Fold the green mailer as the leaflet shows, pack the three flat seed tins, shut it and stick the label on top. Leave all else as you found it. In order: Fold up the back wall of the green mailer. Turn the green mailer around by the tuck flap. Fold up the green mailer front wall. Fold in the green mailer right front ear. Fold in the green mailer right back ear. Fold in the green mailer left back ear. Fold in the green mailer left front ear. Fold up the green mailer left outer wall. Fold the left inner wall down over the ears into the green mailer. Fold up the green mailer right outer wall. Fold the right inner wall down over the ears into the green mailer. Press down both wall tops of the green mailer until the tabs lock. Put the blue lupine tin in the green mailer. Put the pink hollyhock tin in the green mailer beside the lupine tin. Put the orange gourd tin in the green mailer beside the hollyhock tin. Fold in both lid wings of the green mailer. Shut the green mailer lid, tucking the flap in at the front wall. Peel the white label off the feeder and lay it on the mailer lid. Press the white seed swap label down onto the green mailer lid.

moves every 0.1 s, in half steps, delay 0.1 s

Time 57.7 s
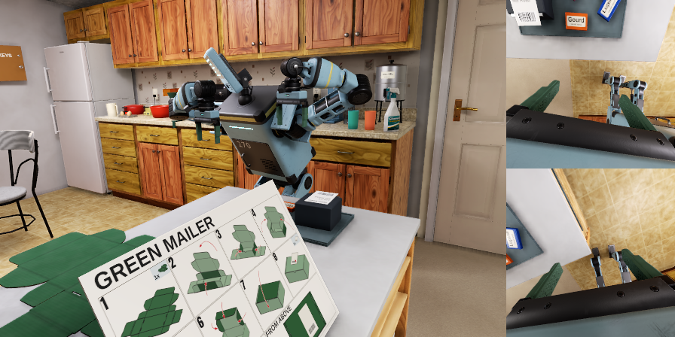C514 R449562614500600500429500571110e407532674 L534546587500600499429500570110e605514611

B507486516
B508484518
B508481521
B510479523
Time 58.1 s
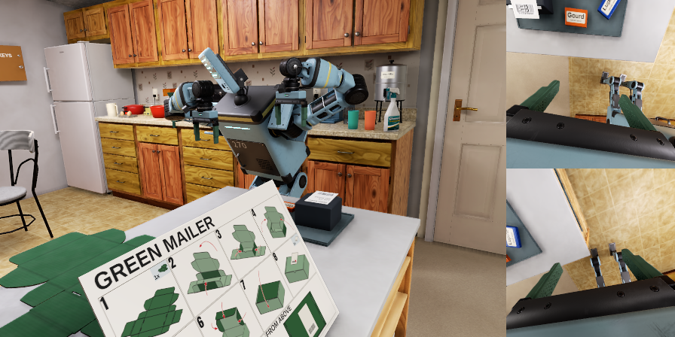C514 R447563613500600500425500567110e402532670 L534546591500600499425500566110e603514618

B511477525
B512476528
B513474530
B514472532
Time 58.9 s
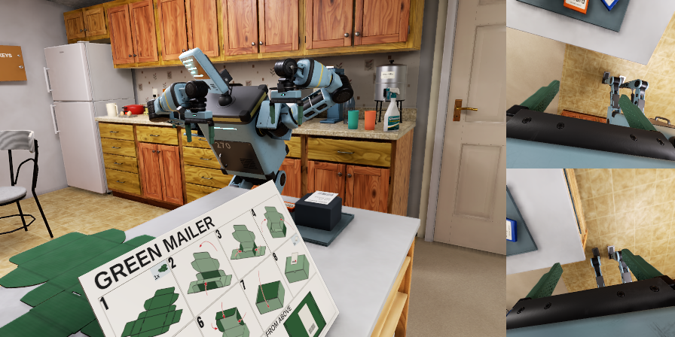C514 R441562609500600500414500551110e386532657 L530546604500600499414500551110e592514644

B518465540
B518464541
B519463542
B519463543
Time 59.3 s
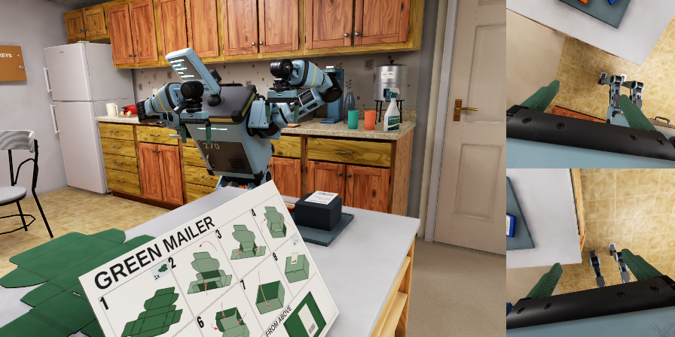C514 R437562606500600500408500540110e376532646 L526546612500600499408500540110e583514659

B520462544
B520461544
B520461545
B520461545
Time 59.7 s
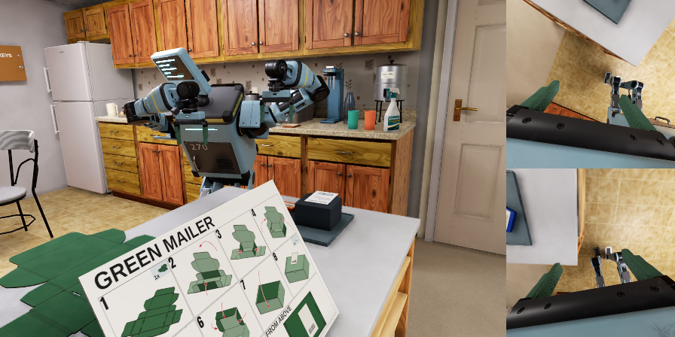C514 R433562601500600500404500528110e368532633 L520546620500600499404500527110e571514674

B520461545
B520461545
B520461545
B520461544
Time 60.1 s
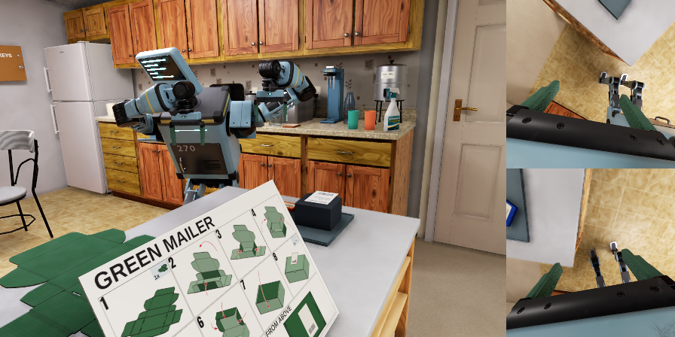C514 R430562597500600500401500514110e361532620 L514546627500600499401500514110e557514688

B519462543
B519463543
B519463542
B518464541
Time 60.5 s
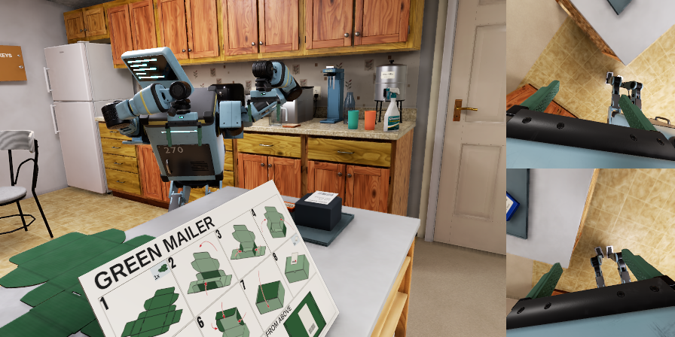C514 R428562592500600500400500501110e356532605 L507546633500600499400500501110e541514699

B517465540
B517467539
B516468537
B516469535
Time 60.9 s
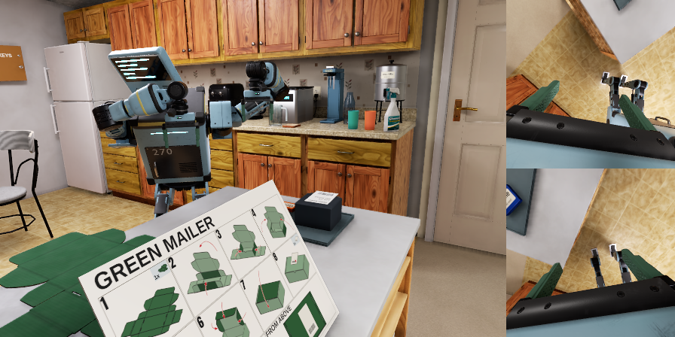C514 R427562588500600500401500489110e354532593 L501546638500600499401500489110e527514707

B515470533
B514472531
B512474530
B512476528
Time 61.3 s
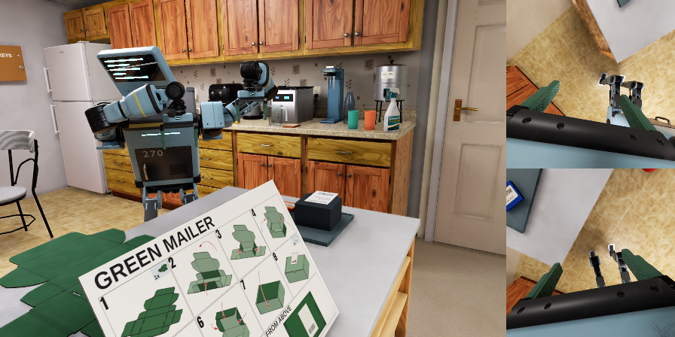C514 R426563584500600500402500479110e353532582 L494546640501600499402500479110e514514712

B511478525
B510480523
B509482520
B508484518
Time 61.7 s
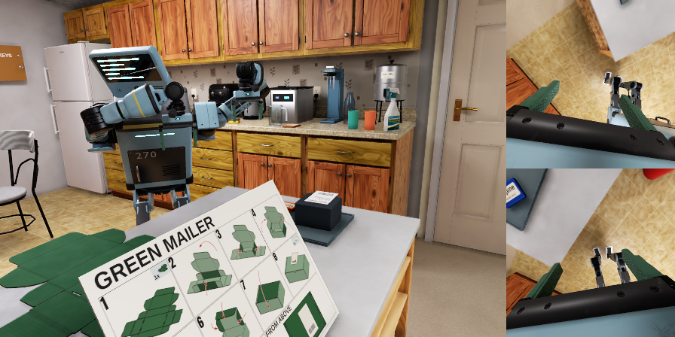C514 R425562581500600500404500473110e353532573 L490546642501600499404500472110e504514715

B506486516
B505489513
B504491510
B503493507
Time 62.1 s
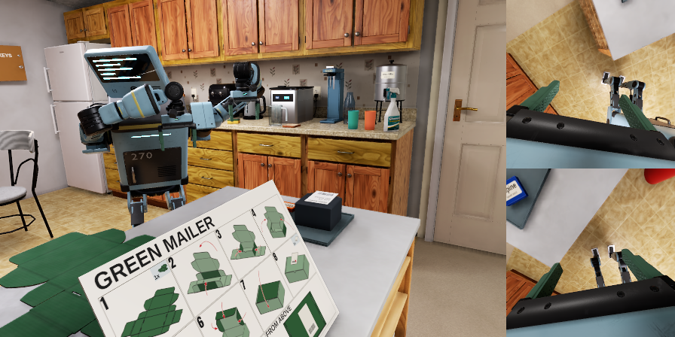C514 R425562579500600500405500469110e353532569 L487546643501600499405500468110e498514717

B502496505
hold
B501499501
B501497501
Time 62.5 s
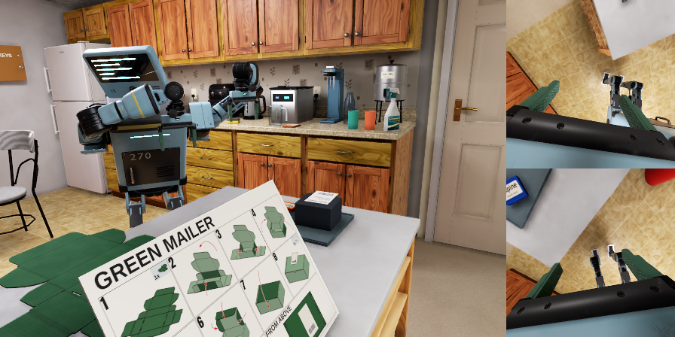C514 R425562579500600500405500468110e353532568 L487546644501600499405500467110e497514717

B501495503
B501493504
B502490505
B503488506
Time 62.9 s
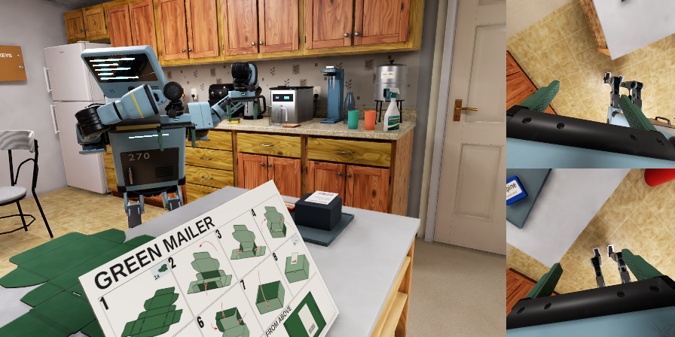C514 R424562578500600500406500467110e352532566 L485546644501600499406500466110e494514717

B504487508
B504485509
B505482510
B505480511
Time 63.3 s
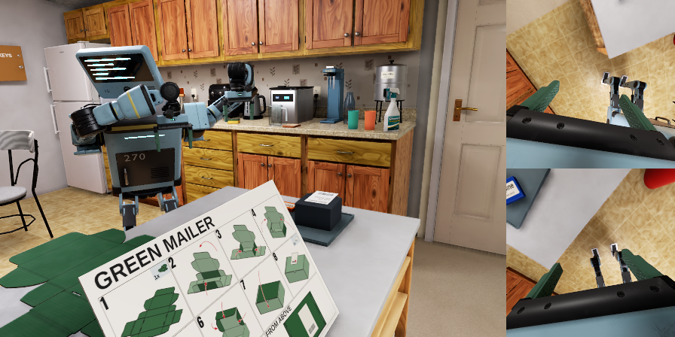C514 R421562576500600500407500464110e349532562 L480546643501600499407500464110e487514716

B506479512
B506477513
B507475514
B507473515
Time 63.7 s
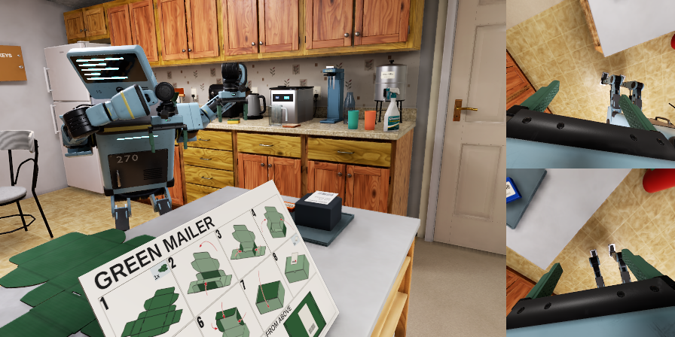C514 R416562572500600500408500461110e345532555 L473546641501600499408500460110e477514715

B508472516
B508471517
B508469518
B509467518
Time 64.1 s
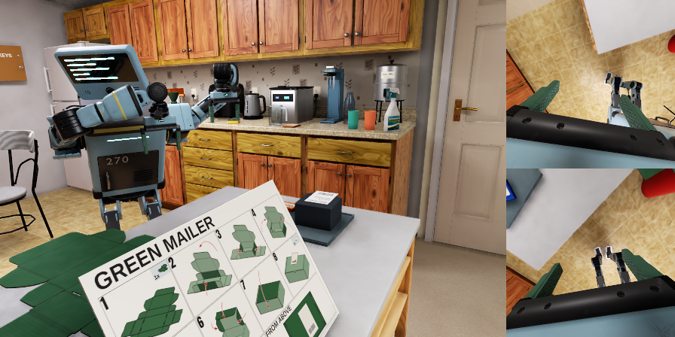C514 R411563567500600500410500456110e341532547 L464546639501600500410500456110e464514713

B509466519
B509465520
B510465520
B511464521
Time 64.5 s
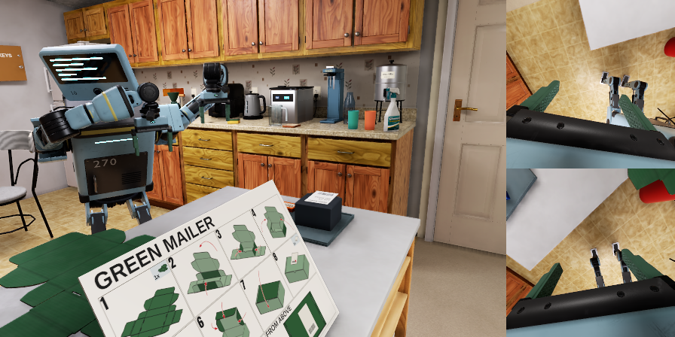C514 R404562561500600500413500451110e336532536 L453546636501600499413500450110e449514710

B511462521
B510461522
B510461522
B511461522
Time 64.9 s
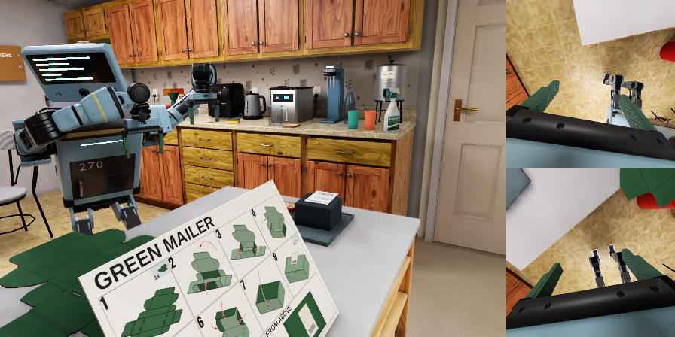C514 R398562553500600500417500445110e331532524 L441546631501600500417500445110e433514705

B511461522
B511460523
B511460523
B511460523
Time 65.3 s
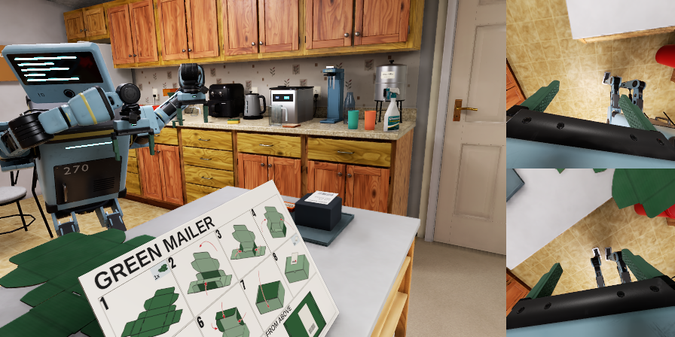C514 R392562545500600500421500439110e327532512 L429546626501600500421500439110e416514699

B511460523
B511460523
B511460522
B511461522
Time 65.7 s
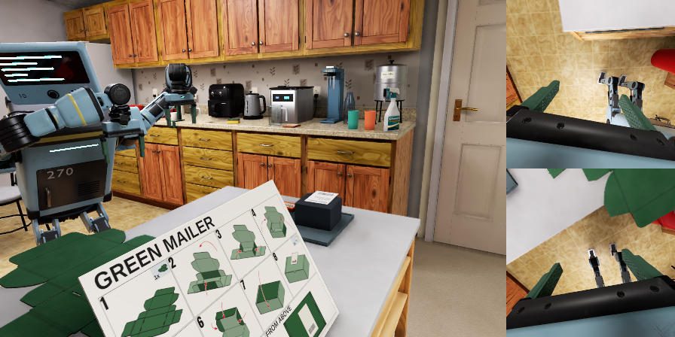C514 R387562538500600500424500435110e325532502 L420546621501600500425500434110e404514694

B511462522
B510462521
B510463521
B510464521
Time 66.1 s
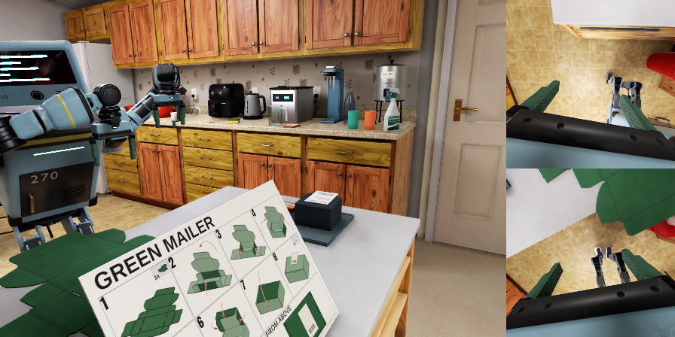C514 R381562528500600500429500429110e322532486 L408546613501600500430500429110e385514684

B510465520
B509466519
B509468518
B508469518
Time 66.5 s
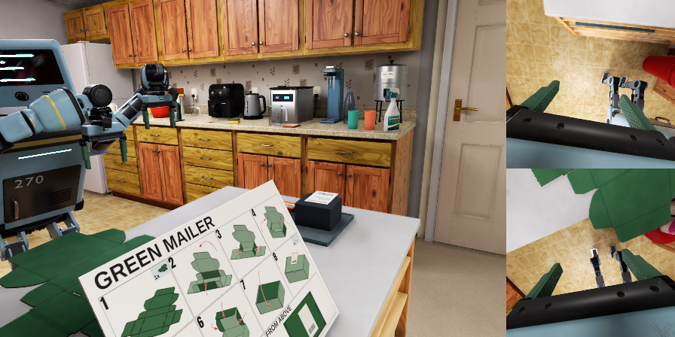C514 R378562520500600500434500425110e321532475 L399546607501600500434500425110e372514676

B508470517
B508471516
B507473515
B507475514
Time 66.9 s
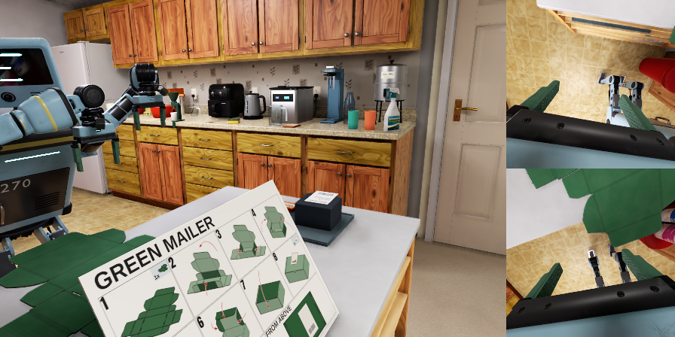C514 R375563513500600500438500422110e320532465 L392546601501600500438500422110e361514668

B506477513
B506478512
B505480511
B505482510
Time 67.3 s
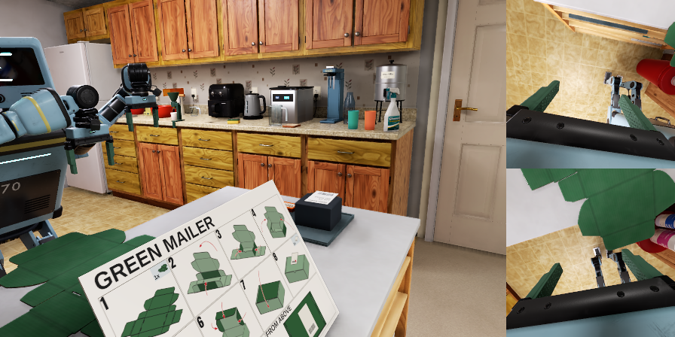C514 R373562508500600500441500420110e320532458 L387546596501600500441500419110e353514662

B504485509
B504487508
B503488507
B502490506
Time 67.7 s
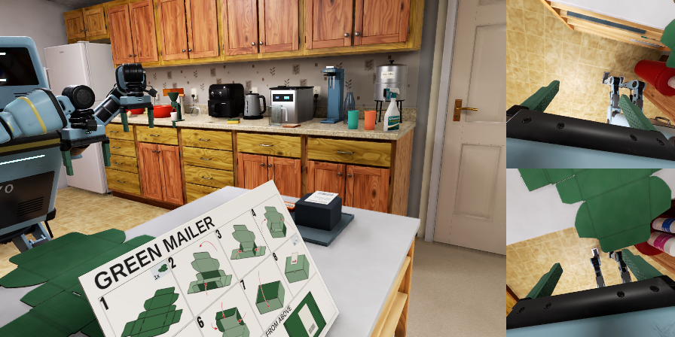C514 R372563505500600500443500418110e320532453 L383546593501600500443500418110e348514658

B502492504
B501495503
B501497502
hold
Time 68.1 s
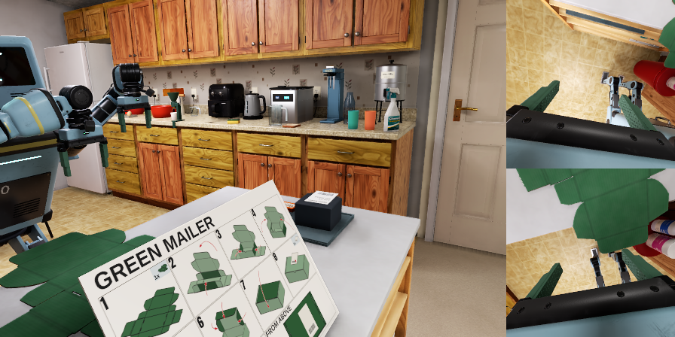C514 R371562503500600500443500418110e320532451 L382546592501600500444500417110e346514657

hold
hold
E512504
E538511
E572521
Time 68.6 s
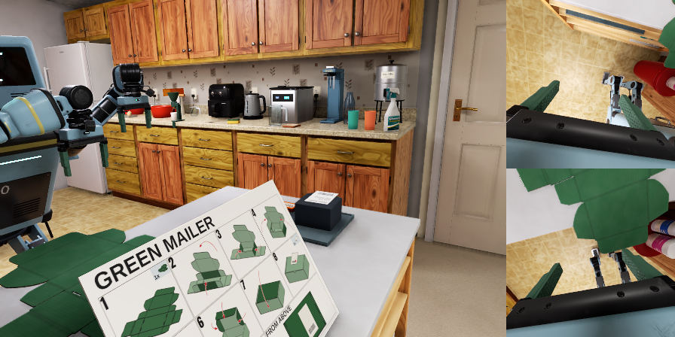C514 R371562503500600500443500418110e320532451 L382546592501600500444500417110e346514657

E599529
E610532
E600529
E571521
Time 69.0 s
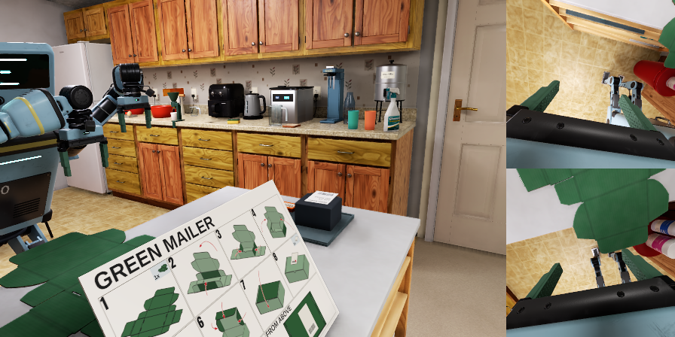C514 R371562503500600500443500418110e320532451 L382546592501600500444500417110e346514657

hold
hold
hold
hold
